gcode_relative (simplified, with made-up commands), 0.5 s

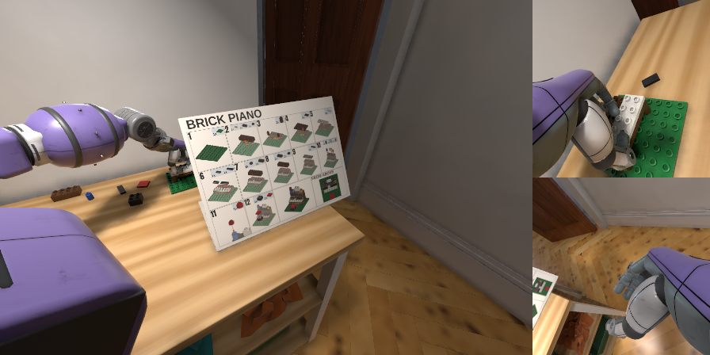R 506 -316 271, -14 82 -56, 86 -19 -48, 37, tips 15 21 124, 24 73 125, 6 72 125, -10 40 66. L 507 599 37, 2 0 -100, -94 -35 -2, 16, tips 17 -25 106, 17 -68 106, 6 -45 63, -10 -42 56. Base. Head 35 35. Camera 198 49 401, 67 47 -57, 57 -82 0

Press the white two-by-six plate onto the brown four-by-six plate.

T1 G91 G1 X0.0 Y0.0 Z0.0 A0.0 B0.0 C0.0 S36.9
T2 G91 G1 X0.3 Y0.0 Z-11.4 A0.0 B0.0 C0.0 S0.9
